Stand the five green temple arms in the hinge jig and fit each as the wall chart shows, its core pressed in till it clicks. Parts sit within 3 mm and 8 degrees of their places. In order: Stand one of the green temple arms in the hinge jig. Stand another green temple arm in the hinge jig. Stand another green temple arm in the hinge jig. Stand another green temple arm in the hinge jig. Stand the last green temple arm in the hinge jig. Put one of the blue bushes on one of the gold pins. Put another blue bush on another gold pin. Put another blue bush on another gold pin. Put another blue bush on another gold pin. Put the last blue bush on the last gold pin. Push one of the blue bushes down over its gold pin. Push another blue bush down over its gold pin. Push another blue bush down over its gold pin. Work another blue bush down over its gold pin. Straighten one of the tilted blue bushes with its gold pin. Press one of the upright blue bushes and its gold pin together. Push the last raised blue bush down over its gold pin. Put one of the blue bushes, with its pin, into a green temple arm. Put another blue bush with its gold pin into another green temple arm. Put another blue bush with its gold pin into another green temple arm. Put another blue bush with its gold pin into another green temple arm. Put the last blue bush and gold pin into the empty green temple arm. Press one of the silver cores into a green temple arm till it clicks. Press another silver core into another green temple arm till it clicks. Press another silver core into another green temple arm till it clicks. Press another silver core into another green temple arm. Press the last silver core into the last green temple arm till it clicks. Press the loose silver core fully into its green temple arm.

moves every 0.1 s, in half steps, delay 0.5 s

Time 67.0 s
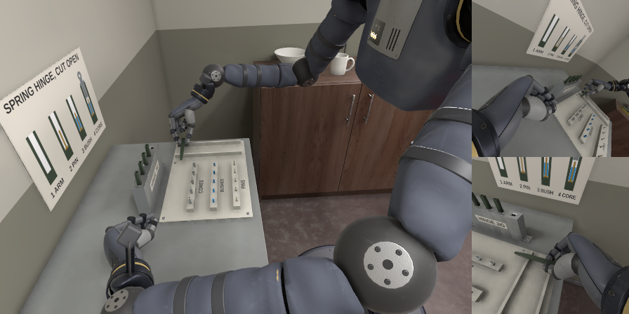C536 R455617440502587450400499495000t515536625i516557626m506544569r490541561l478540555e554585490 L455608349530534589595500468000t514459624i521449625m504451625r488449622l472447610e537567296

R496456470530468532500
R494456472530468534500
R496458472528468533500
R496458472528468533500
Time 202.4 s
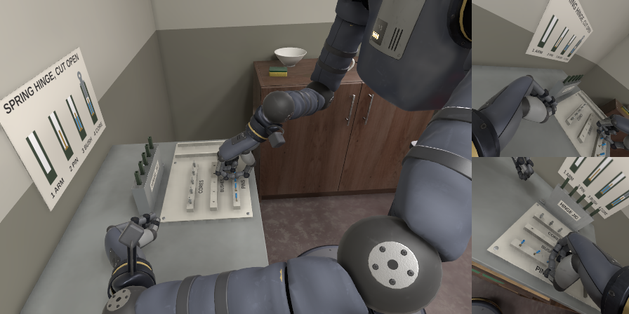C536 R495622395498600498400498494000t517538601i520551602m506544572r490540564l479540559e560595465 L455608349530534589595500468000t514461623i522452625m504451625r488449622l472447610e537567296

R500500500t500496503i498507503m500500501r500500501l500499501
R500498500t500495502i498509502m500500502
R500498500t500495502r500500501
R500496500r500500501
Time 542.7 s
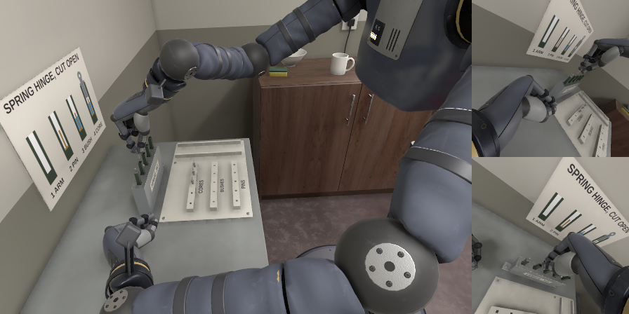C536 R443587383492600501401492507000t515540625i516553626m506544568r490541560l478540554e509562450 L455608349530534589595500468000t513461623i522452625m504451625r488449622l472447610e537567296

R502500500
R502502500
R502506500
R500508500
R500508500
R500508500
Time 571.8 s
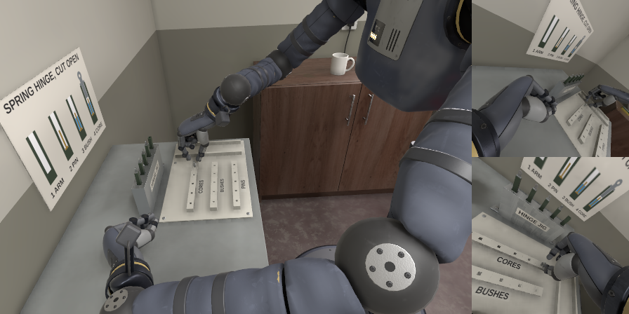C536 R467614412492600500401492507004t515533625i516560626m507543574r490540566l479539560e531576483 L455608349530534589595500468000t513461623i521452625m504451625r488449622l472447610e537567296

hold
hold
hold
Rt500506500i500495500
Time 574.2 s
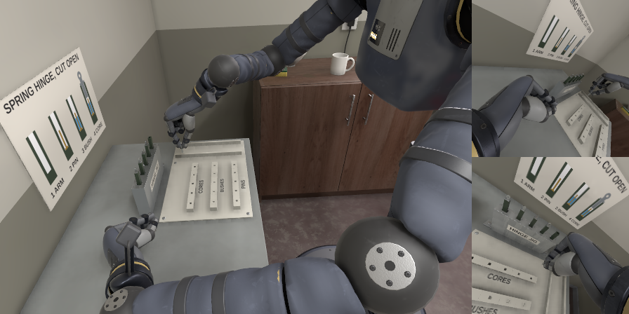C536 R458596411491600500401491507000t515541625i516554626m507543568r490541560l478540555e520568479 L455608349530534589595500468000t513461623i521452625m504451625r488449622l472447610e537567296

R490510499500500502500
R498510500
R502508500
R500506500
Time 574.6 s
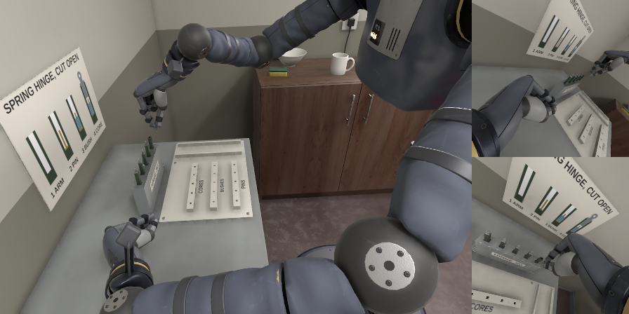C536 R444585410492600501401492507000t515541625i516554626m507544568r490541560l478540555e513562474 L455608349530534589595500468000t513461623i521452625m504451625r488449622l472447610e537567296

R500504500
hold
hold
hold
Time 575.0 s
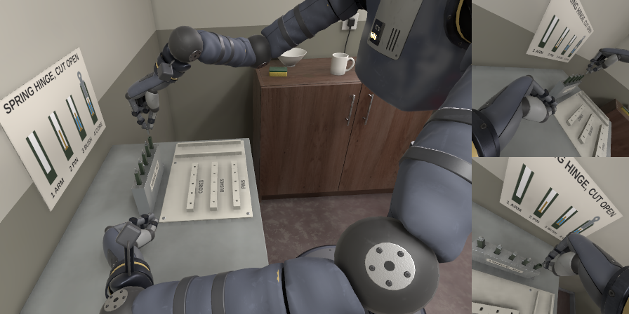C536 R442587410491600501401491507000t515541625i516554626m507543568r490541560l478540555e513563474 L455608349530534589595500468000t513461623i521452625m504451625r488449622l472447610e537567296

R500502500
R500504500
R500506500
R500508500
R500508500
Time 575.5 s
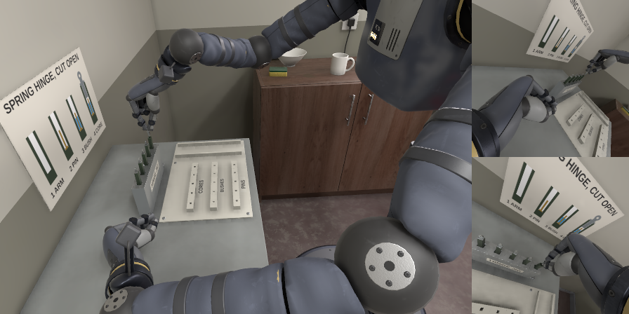C536 R442588410491600501401491507000t515541625i516554626m507544568r490541560l478540555e514563474 L455608349530534589595500468000t513461623i521452625m504451625r488449622l472447610e537567296

R500508500
R502508500
R502506500
R500502500
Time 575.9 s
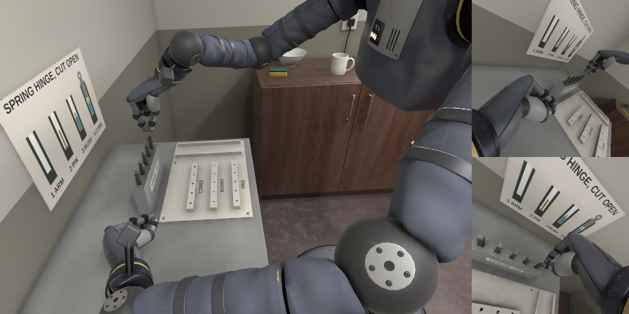C536 R442589410491600501401491507000t515541625i516554626m507544568r490541560l478540555e514564474 L455608349530534589595500468000t513461623i521452625m504451625r488449622l472447610e537567296

hold
hold
R500504500500508500500t501509497i501492497
R500510500500516500500t502515494i503486494r500501499
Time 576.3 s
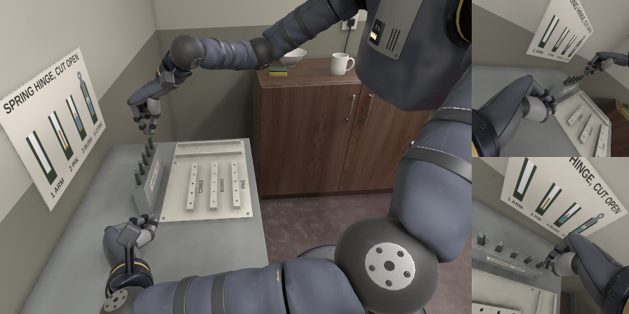C536 R442591410491600501401491507000t515541625i516554626m507544568r490541560l478540555e515564474 L455608349530534589595500468000t513461623i521452625m504451625r488449622l472447610e537567296

R502516500500516500500t503522491i504480491m500501498r500501498l500501498
R502518498500510500500i504479491m500500497r500501497
R500518500m500500497l501501498
R500520502m500501498r499501498l500501498 Li500498500
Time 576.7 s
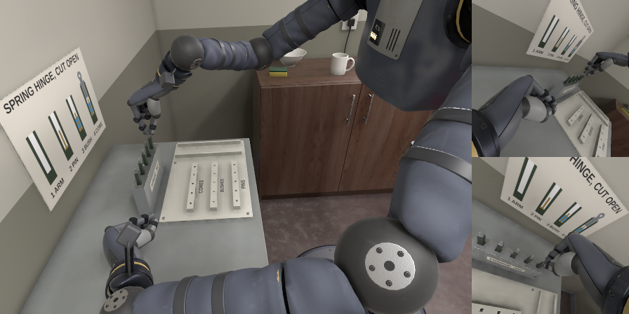C536 R442591410491600501401491509000t515541625i516554626m507544568r490541560l478540555e514565473 L455608349530534589595500468000t513461623i521452625m504451625r488449622l472447610e537567296

R500518502i504479491m500501498
hold
hold
R500508502
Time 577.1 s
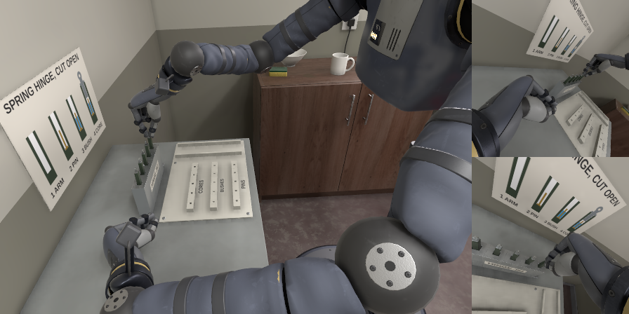C536 R442593410491600501402491517000t514543624i516554626m507544565r490542558l478541553e515566471 L455608349530534589595500468000t513461623i521452625m504451625r488449622l472447610e537567296

R500500502t504515495i503484494
R500500502t501505498i501494498
R500500500t500499500i500501500
R500498500t499498500i499502500
Rt499497500i499503500
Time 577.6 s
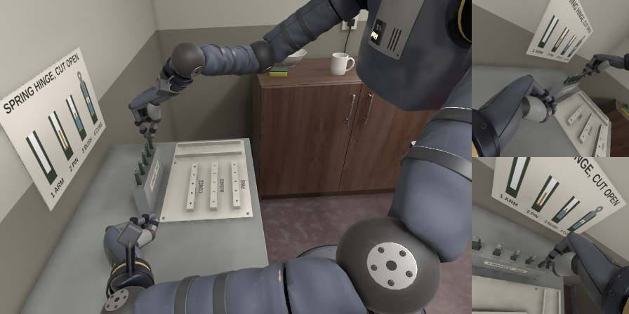C536 R442593410491600501402491517000t513543624i516554626m507545563r490543556l478542551e515566471 L455608349530534589595500468000t513461623i521452625m504451625r488449622l472447610e537567296

R500496500t500496500i499504500
R500494500t501494500i499505500m500499505r500500502l501498502
R502492500m500499504r501497504l500499502
R506490502t501497500i500502499m500499507r500498506l501498505
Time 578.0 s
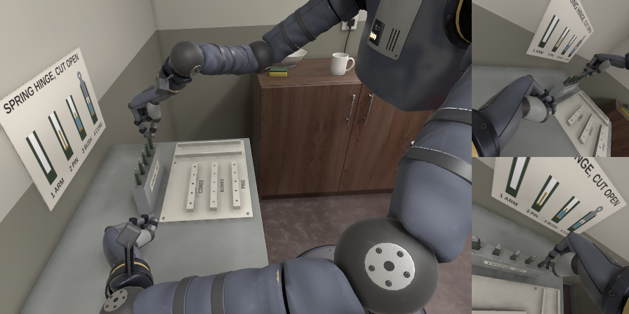C536 R442593410491600501402491517000t513540625i516556626m507545563r490543556l478542551e515566470 L455608349530534589595500468000t513461623i521452625m504451625r488449622l472447610e537567296

R518486505i500500499r500499503l500500504
R531484508t501497500i500502500m499500505r500500502l500500502
R543484522t501489500i500510500r500500502l500500502e512500533
R552484537t500486500i499513500m500500502
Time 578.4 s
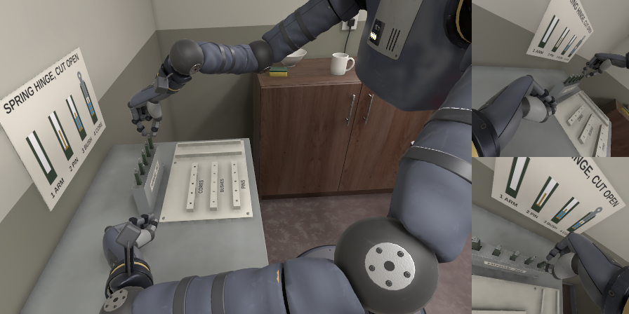C536 R442591410491600501402491517003t514534625i515561626m507544567r490541560l478540553e514566470 L455608349530534589595500468000t513461623i521452625m504451625r488449622l472447610e537567296

R555486557t500489500m500500502r500500502
R552486569m500500501r500500502l501500502
R550486571i500502500r500500502
R548486571
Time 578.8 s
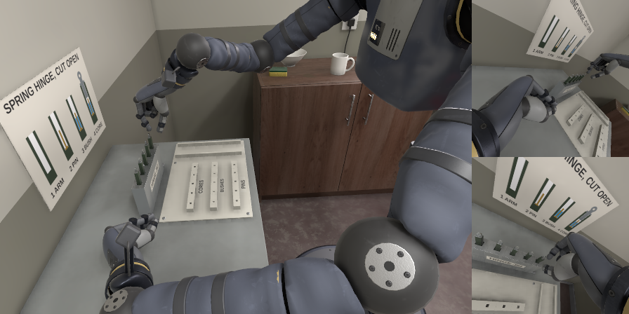C536 R450588413491600501402491517013t515527625i516566625m506544573r490541563l478540557e516566475 L455608349530534589595500468000t513461623i521452625m504451625r488449622l472447610e537567296

R546488568l500499501 Li500497500
R541488562e540478564
R531490546
R518494529
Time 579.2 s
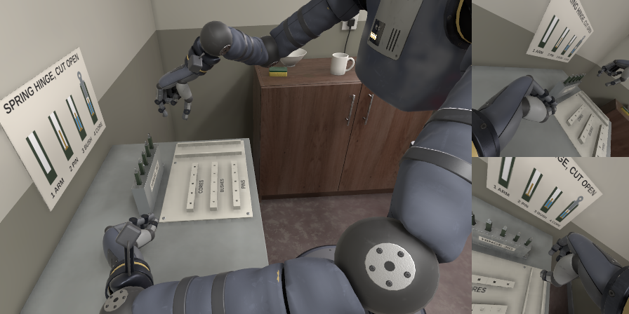C536 R461585428491600501402491517025t515519625i515574625m506543574r490541566l479540559e524566489 L455608349530534589595500468000t513461623i521452625m504451625r488449622l472447610e537567296

R509498514
hold
hold
hold
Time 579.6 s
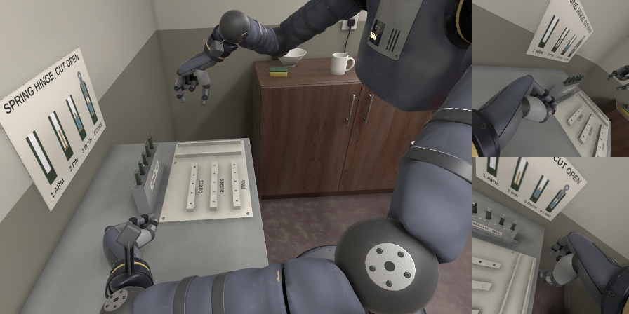C536 R469582440491600501402491517025t515519625i515574625m506543574r490540566l478539560e533562503 L455608349530534589595500468000t513461623i521452625m504451625r488449622l472447610e537567296

hold
R491502486t500509500i500491500
R480502471500498500500t500513500i500488500
R467504450500496500500t500512500i500488500
